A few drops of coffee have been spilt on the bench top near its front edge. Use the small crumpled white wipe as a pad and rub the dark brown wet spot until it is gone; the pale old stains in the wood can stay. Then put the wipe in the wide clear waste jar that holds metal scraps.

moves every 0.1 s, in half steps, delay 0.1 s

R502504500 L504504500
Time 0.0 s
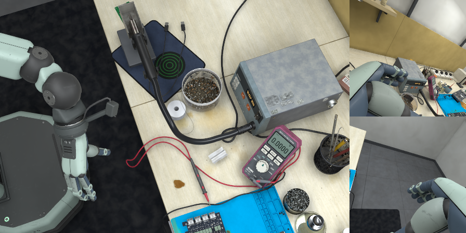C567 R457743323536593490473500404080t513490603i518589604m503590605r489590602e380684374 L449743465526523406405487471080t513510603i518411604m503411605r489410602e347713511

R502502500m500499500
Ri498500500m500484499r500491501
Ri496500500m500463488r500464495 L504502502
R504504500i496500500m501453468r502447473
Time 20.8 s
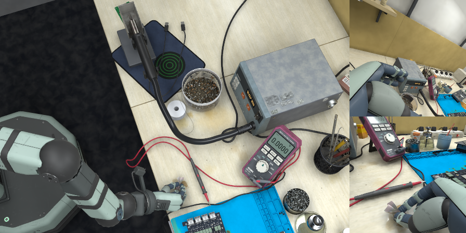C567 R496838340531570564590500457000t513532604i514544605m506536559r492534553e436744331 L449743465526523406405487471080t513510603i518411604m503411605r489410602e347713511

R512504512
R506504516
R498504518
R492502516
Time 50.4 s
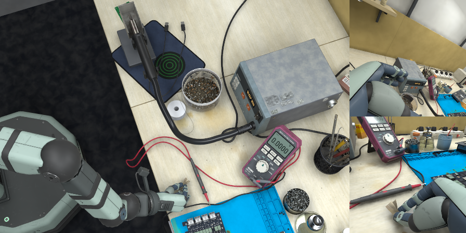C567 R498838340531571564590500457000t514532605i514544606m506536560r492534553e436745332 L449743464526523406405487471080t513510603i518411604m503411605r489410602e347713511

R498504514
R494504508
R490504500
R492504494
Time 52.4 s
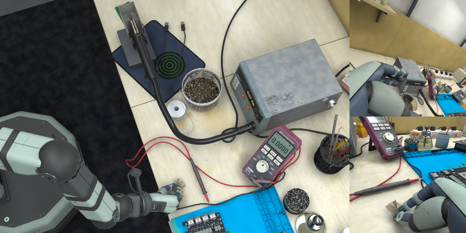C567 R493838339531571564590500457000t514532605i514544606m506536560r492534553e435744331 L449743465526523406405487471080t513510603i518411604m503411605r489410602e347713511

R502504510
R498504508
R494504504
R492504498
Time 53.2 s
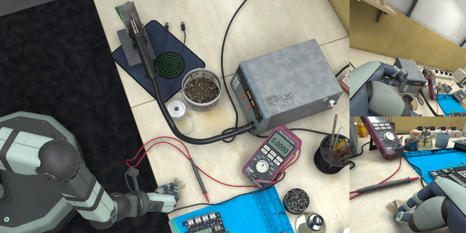C567 R492838339531571564590500457000t514532605i514544606m506536560r492534553e435744331 L449743465526523406405487471080t513510603i518411604m503411605r489410602e347713511

R510504504
R510504510
R510504514
R514504516
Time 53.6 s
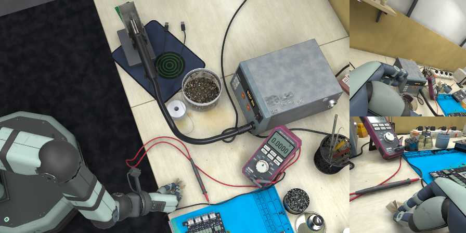C567 R493838339531571564590500457000t514532605i514544606m506536560r492534553e435744331 L449743465526523406405487471080t513510603i518411604m503411605r489410602e347713511

R520502520
R524490522502500500500
R526476524504500498500
R526466524
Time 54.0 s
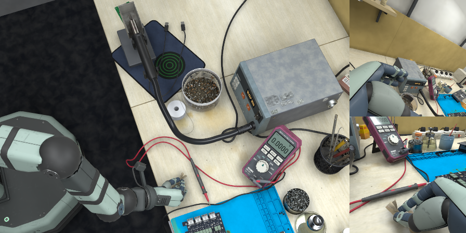C567 R497836343531570565590500457000t514532605i514544606m506536560r492534553e436743333 L449743465526523406405487471080t513510603i518411604m503411605r489410602e347713511

R524466522504500498500
R518478514
hold
hold
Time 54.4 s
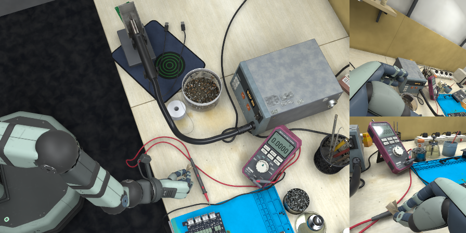C567 R501830347532568566590500457000t514532605i514544606m506536560r492534553e435738335 L449743465526523406405487471080t513510603i518411604m503411605r489410602e347713511

hold
R492514490498500500500
R482524478496500502500
R476532470496500502500
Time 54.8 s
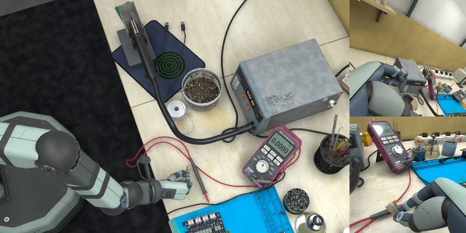C567 R500831346532569565590500457000t514532605i514544606m506536560r492534553e435739334 L449743465526523406405487471080t513510603i518411604m503411605r489410602e347713511

R476532468496500502500
R482528476
R490522486
R498514494
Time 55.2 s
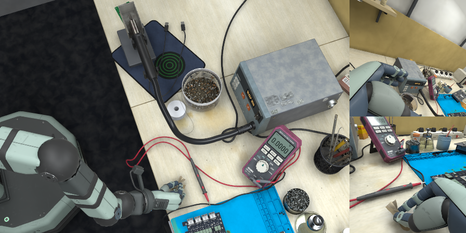C567 R495836340531570564590500457000t514532605i514544606m506536560r492534553e435742331 L449743464526523406405487471080t513510603i518411604m503411605r489410602e347713511

hold
hold
R502502502
hold
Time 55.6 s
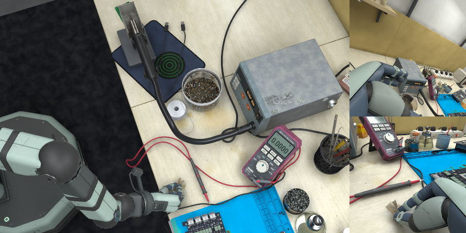C567 R494837339531570564590500457000t514532605i514544606m506536560r492534553e435744331 L449743465526523406405487471080t513510603i518411604m503411605r489410602e347713511

Rt499498500i500503500m500500501r500500501
Rt499490500i499512501
Rt499484500i499519500m500500502r500500502
Rt500486500
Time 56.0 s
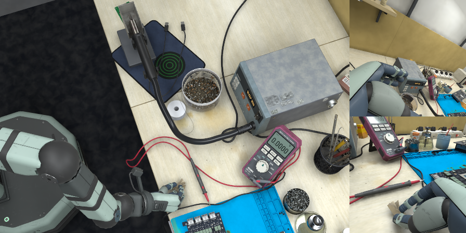C567 R494837339531570564590500457004t513527605i513550606m506536561r492534554e435744331 L449743465526523406405487471080t513510603i518411604m503411605r489410602e347713511

hold
hold
hold
hold
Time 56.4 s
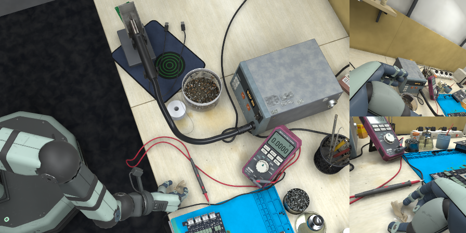C567 R494837339531570564590500457021t513516605i513563606m506536562r492534556e435744331 L449743465526523406405487471080t513510603i518411604m503411605r489410602e347713511

hold
hold
hold
hold
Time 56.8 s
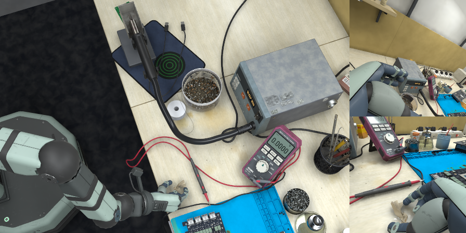C567 R494837339531570564590500457021t513515605i513563606m506536562r492534556e435744331 L449743465526523406405487471080t513510603i518411604m503411605r489410602e347713511

R502502502
hold
hold
hold
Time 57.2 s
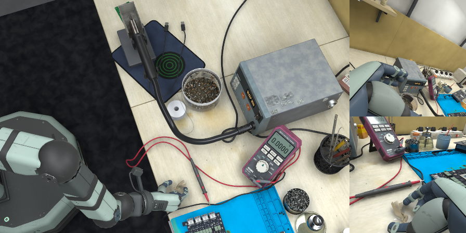C567 R494837340531570564590500457021t513515605i513563606m506536562r492534556e435744331 L449743465526523406405487471080t513510603i518411604m503411605r489410602e347713511

R502504500500512500500t500505500i500496500e500486510
R500504500500524500500t500508500i500492500
R498504502500530500500t500511500i500489500
R498504502500530502500i500494500
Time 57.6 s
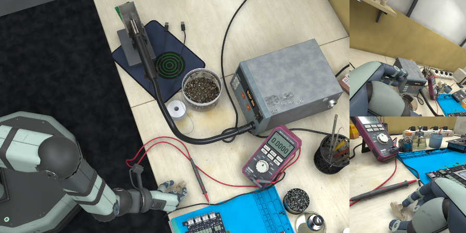C567 R494837339538570560585500447013t513521605i513558606m506536562r492534556e436742333 L449743465526523406405487471080t513510603i518411604m503411605r489410602e347713511

R498504502500530502500t500504500i501494500
R498504502498530500500t500502500i500497500
R498506502498530500500i500496499m500500499r500500499
R500506504500528500500m499500500r499500500
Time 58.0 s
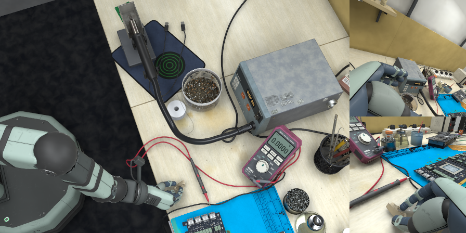C567 R494837339550571550571500430004t513527605i513551606m506536562r492534556e435738333 L449743465526523406405487471080t513510603i518411604m503411605r489410602e347713511

R502504502500518500500t499502499i500497499r500500499
R502504500m500500499
Ri500499500
hold
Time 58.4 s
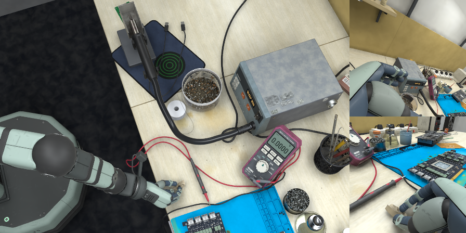C567 R494838339555570545563500423001t513529604i513548605m505536561r492534555e435738332 L449743465526523406405487471080t513510603i518411604m503411605r489410602e347713511

hold
hold
hold
Rr500500499
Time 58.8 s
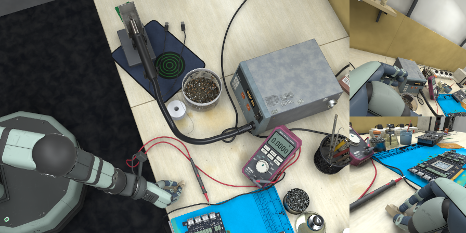C567 R494838339555571545564500423001t513529604i513548605m505536561r492534555e435738332 L449743465526523406405487471080t513510603i518411604m503411605r489410602e347713511

hold
hold
hold
R504504498
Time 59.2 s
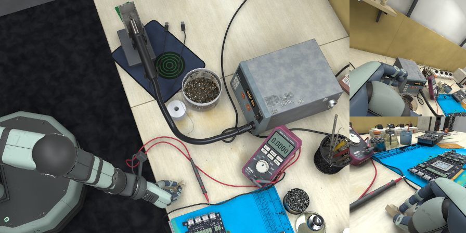C567 R494838339555571545564500423001t513529604i513548605m505536561r492534554e435738332 L449743465526523406405487471080t513510603i518411604m503411605r489410602e347713511

R506504494
R508504496
R508504502
R506504506
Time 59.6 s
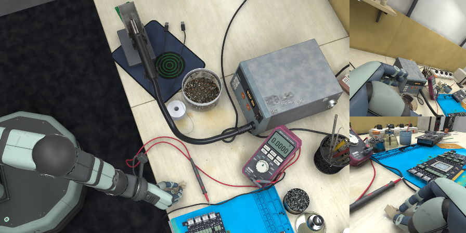C567 R495838338555571545564500423001t513529604i513548605m505536561r492534554e435738332 L449743465526523406405487471080t513510603i518411604m503411605r489410602e347713511

R504504508
R502504506
R498504504
R494504502
